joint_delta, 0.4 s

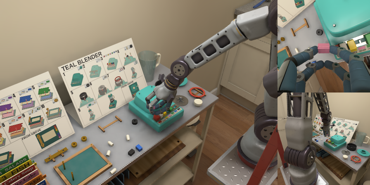R joints -27 7 132 15 21 130, 711 233 126, 29 25 -92, -37 -86 -35, 21, tips 18 -18 147, 18 19 147, -18 8 143, -18 -7 143. Torso joints 314. Base. Camera 139 881 924, 56 -54 -63, -68 -73 2

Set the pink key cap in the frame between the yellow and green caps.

R624470552802539521485t500506498i500491497m500504501r500496501 B500500500
